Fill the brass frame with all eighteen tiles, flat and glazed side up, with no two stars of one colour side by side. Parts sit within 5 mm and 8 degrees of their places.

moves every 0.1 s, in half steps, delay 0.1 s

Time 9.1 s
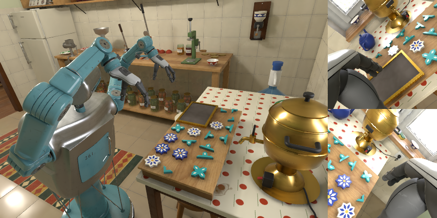C529 R466583422500600500589500455096t515488623i521606624m504606625e420555367 L492599517500600500411500545096t515512623i521394624m504394625e422592560

hold
B503504500
B509513500
B518526500
B526537501
B530544501
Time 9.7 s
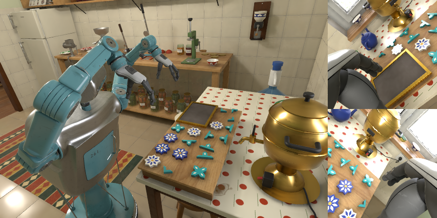C529 R476583428500600500589500455096t515488623i521606624m504606625e430555373 L503599523500600500411500545096t515512623i521394624m504394625e432592566

B532546501
B530544501
B525537501
B518526500
B509513500
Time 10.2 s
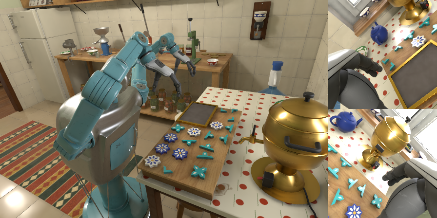C529 R500583441500600500590500455096t515488623i521606624m504606625e453555386 L526599536500600500411500545096t515512623i521394624m504394625e454592578

hold
hold
hold
hold
hold
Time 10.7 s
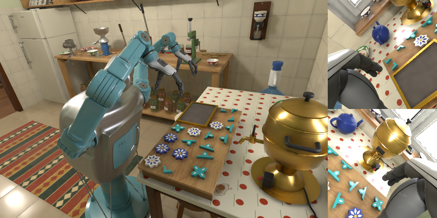C529 R500583441500600500590500455096t515488623i521606624m504606625e454555386 L526599536500600500410500545096t515512623i521394624m504394625e455592579

hold
hold
R500494500 L500494500
R498484502e500488502 L498484502e501488504
R495472503e497478504 L496474501e502478509
R495464503e493468505 L496464501e502468511
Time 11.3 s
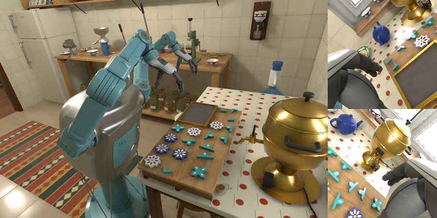C529 R499580442500600500590500455096t515488623i521606624m504606625e453553387 L526596536500600500410500545096t515512623i521394624m504394625e455589580

R498458502e491466506 L498458502500500498500e504462509
R500450500500500498500e488462508 L500450500e506456509
R498448500e486460507 L500448500e507454507
R498452500e486460507 L500454500e507456507
R500458498e489462506 L500458500e505458507
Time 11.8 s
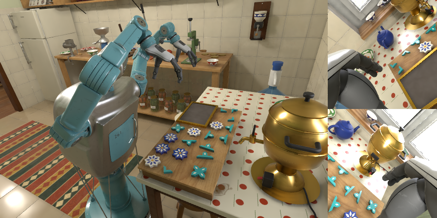C529 R499567442501600500590499455096t515488623i521606624m504606625e450543389 L525583537501600500410501545096t515512623i521394624m504394625e457578582

R502460500e491462506 L500458500e503458507
R500460500e491462506 L500460500e503458507
R500458500e488462508 L500460500e503460507
R500464500e491464506 L500462500e503462507
R500462500e491464506 L500460500e503460507
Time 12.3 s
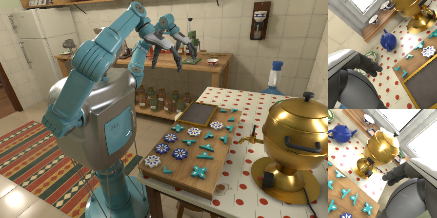C529 R499557442501600500590499455096t515488623i521606624m504606625e447533390 L525573537501600500410501545096t515512623i521394624m504394625e458567583

R500460500e491462506 L500460500e503460507
R500460500e491460506 L500460500e503460507
R500458500e491460506 L500458500e505458505
R502456498e490460508 L502456500e505458505
R502458498e491460506 L502460498e505460505
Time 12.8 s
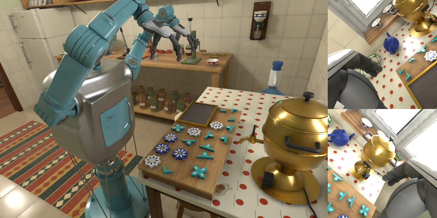C529 R499545442501600500590499455096t515488623i521606624m504606625e445523392 L525561537501600500410501545096t515512623i521394624m504394625e459556585

R500460500e491460506 L500460498e503458505
R500460500e491460506 L500458500e503458505
R500458500e491460506 L500458500e505460503
R502460498e493460507 L502460500e505460503
R502460498e493462507 L502460500e504460503
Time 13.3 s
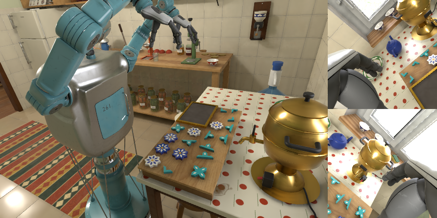C529 R499535442501600500590499455096t515488623i521606624m504606625e442512393 L525551537501600500410501544096t515512623i521394624m504394625e460546586

R502460498e493462507 L502462498e505462503
R500462500e493462507 L500462498e505462503
R500462500500500502500e495462505 L500462500500500502500e505462503
R502464498e495462503 L500462500e504460503
R502470498e496462499 L502468498e501464504
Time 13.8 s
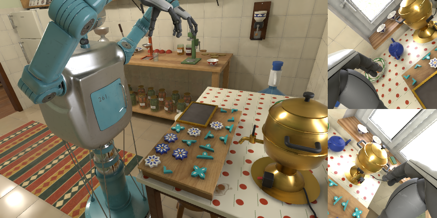C529 R499524442500600500590500456096t515488623i521606624m504606625e441502395 L526540537500600500410500545096t515512623i521394624m504394625e461535586

R502480498e496474499 L502480498e504476503
Re500488500 L502490498
hold
R502498500 L502498500
hold
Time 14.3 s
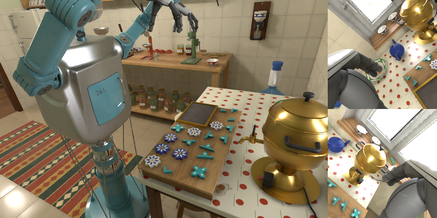C529 R500522441500600500590500455096t515488623i521606624m504606625e441499394 L526538536500600500410500545096t515512623i521394624m504394625e462532587

hold
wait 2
Li499500500m500507500
Li497500500m500533494
Li495500500m501555473
Li495500500m502550457
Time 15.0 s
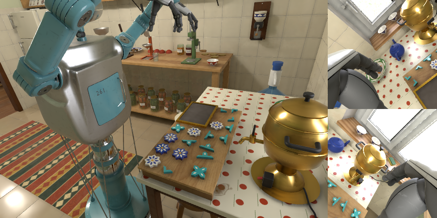C529 R500522441500600500590500455096t515488623i521606624m504606625e440499394 L526538536500600500410500545091t515512623i519394624m504417622e462532587

Lm502527461
hold
Lm500503492
Lm500500495
Lm500500496
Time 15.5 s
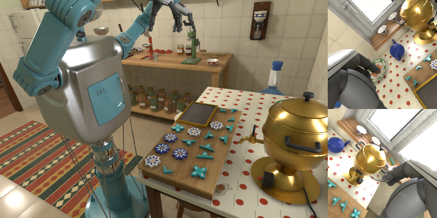C529 R500522441500600500590500455096t515488623i521606624m504606625e440499394 L526538536500600500410500545071t515512623i515395624m506457578e462532587

hold
hold
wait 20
L510504500498500500500
L531510500494498499500e519514498
L557522501490494498500e534524495
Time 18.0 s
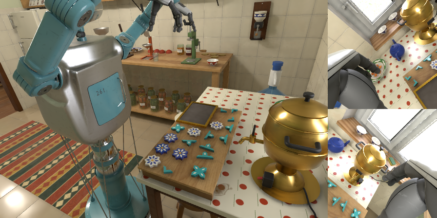C529 R500522441500600500590500455096t515488623i521606624m504606625e440499395 L528538536500600499410501544072t515512623i515395624m506457574e464533586

L582536500486490499500e547538491
L604554499482488498500e562552484
L622576494482486500500
L633598488484484501500
L637624479489484502500e578570457
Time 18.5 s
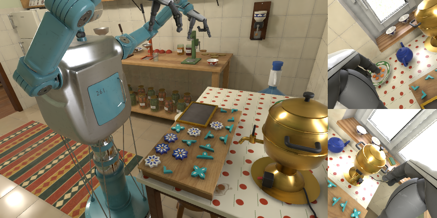C529 R500522442500600500590500455096t515488623i521606624m504606625e440499395 L553552535501599485406506535072t515512623i515395624m506457574e480547581

L633642468496484501500e574576446
L620656453502486500500e570576437
L601668443508490502500e563574429
L583668435512494502500e556566426
L563656431516498501500
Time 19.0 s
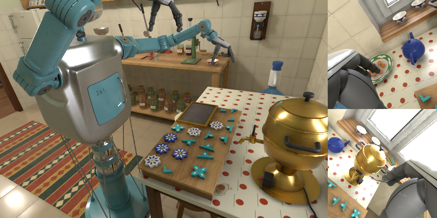C529 R500522441500600500590500455096t515488623i521606624m504606625e440499395 L583591524499599484403503524072t515512623i515395624m506457574e498566564

L543638431517502497500
L527616436517504497500
L517592446515504497500
L510566459511504496500
L505538476507504497500
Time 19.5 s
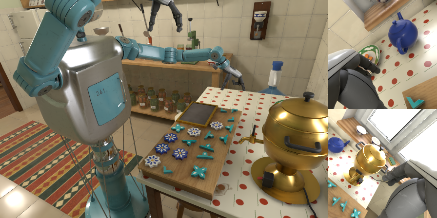C529 R500522441500600500590500455096t515488623i521606624m504606625e440499395 L592622509499600498404500526072t515512623i515395624m506457574e504577548

L502516490
L500502498
hold
hold
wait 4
L500504500t500498501i500508502
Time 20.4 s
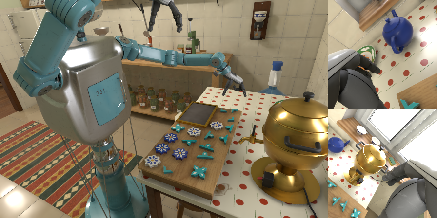C529 R500522441500600500590500455096t515488623i521606624m504606625e440499395 L592626507500600499404500528072t515512623i515395624m506457574e505578547

L500508500t500493502i500513502
L500514500t500488501i500516501
L500518500502500500500t500488501i500512500
L500522500t500491500i500510500
L500524500t500493500i500512500
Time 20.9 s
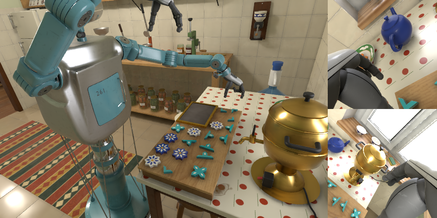C529 R500522441500600500590500455096t515488623i521606624m504606625e440499395 L592629507500600500404500528048t515498625i515414626m506457574e504579546

L498524500t500494500i500512500
L498524500t500492500i500512500
L500526500t500492500i500512500
L500526500t500492500i500506500
L500524500t500492500i500506500
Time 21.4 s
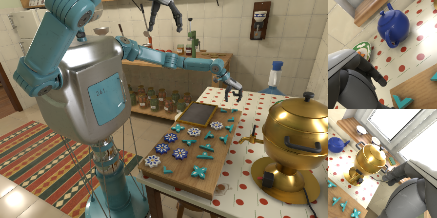C529 R500522441500600500590500455096t515488623i521606624m504606625e440499395 L592636507500600500404500528028t515487625i515432626m506457574e504582544

L500524500t500490500
L500524500t500489500
L500526500t500498499i500503499
L500522500t501489498i502511497m500500499
L500518500t500496500i499500500m500499500
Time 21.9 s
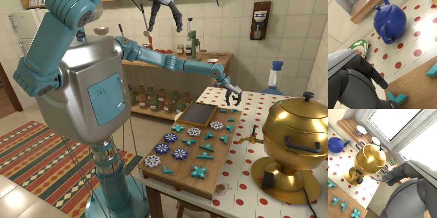C529 R500522441500600500590500455096t515488623i521606624m504606625e440499395 L592642507500600500404500528013t515476624i516439625m506457574e504584542

L500512500t500496500i499497501
L500508498t500496499i500501500
L500504500t500499500i500498500
L500502500m500501500
hold
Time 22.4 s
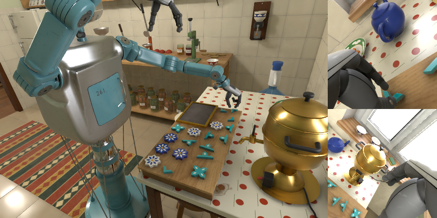C529 R500522441500600500590500455096t515488623i521606624m504606625e440499395 L592644506500600500404500528009t516471624i516437625m506456574e503585542

hold
L502512500
L502526500
L500530500
L500526500
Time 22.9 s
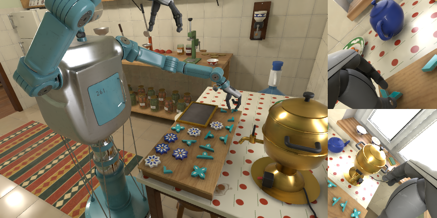C529 R500522441500600500590500455096t515488623i521606624m504606625e440499395 L592648506500600500404500528010t515471624i516436625m506457574e504586540

L500516502
L500510500t500497500i500502500
Lt500495500i500504500
Lt500495500i500504500
Lt499495500i500504500
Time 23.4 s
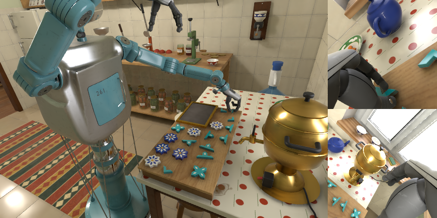C529 R500522441500600500590500455096t515488623i521606624m504606625e440499395 L592651507500600500404500528004t516467624i516439625m506457574e503587539

Lt499496500i500504500
Lt500496500i501505500
Lt500499500i500503500
Lt501496499i501503499m500500499
L500500500t501495498i501505498m500500497
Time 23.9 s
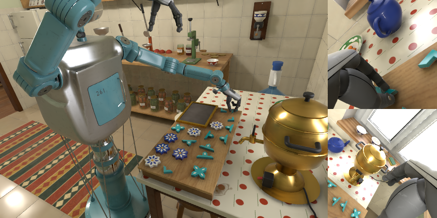C529 R500522441500600500590500455096t515488623i521606624m504606625e440499395 L592651507500600500404500528000t515464625i516442626m506457574e503587539

L500490500t501493498i501506498
L498480502m500500497e501488515
L491470506m500500497
L477466512498502500500m500500497
L457464522496506501500
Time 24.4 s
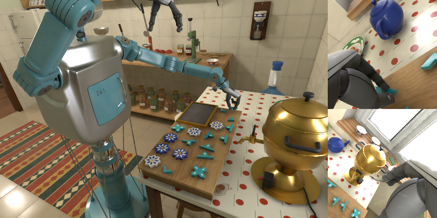C529 R500522441500600500590500455096t515488623i521606624m504606625e440499395 L590645508500600500404500528000t515463624i516442626m506457569e502585545

L436464534493508503500m500500497
L415466546493510503500
L399474553493510503500
L393482556493512503500
L390492557493512505500
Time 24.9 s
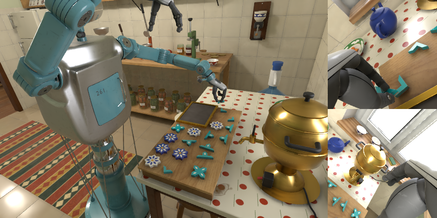C529 R500522442500600500590500455096t515488623i521606624m504606625e440499395 L568638519499600495407501536000t515463624i516442626m506456567e488574571

L390500557491512504500
L393508554491512504500
L404514550493510505500
L420518543495508505500
L443520531495506503500
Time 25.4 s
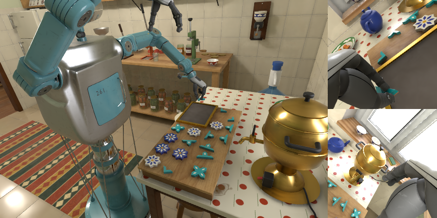C529 R500522441500600500590500455096t515488623i521606624m504606625e440499395 L543640533495599489411500545000t515463624i516442626m506456567e479547582

L461518519
L480512508
L494504501500502502500
hold
L500500500
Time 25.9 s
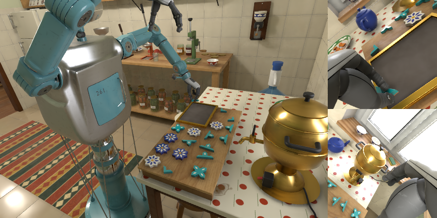C529 R500522441500600500590500455096t515488623i521606624m504606625e440499395 L537643535494599488412500547000t515463624i516442626m506456567e478544582

hold
hold
L500504502500496500500
L500508502500494498500
L500514500
